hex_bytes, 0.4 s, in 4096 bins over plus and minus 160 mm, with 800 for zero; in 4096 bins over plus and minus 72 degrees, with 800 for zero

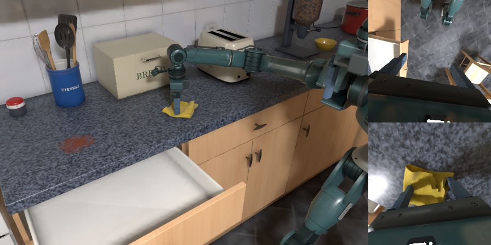R -31 578 1040, 0 100 0, -1 0 100, 87. L 349 302 545, 0 100 0, 57 0 -82, 110. Camera 1503, 0 54 84, 100 1 0

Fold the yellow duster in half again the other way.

7FC81E7F67FB80880B34A800800800800800800000
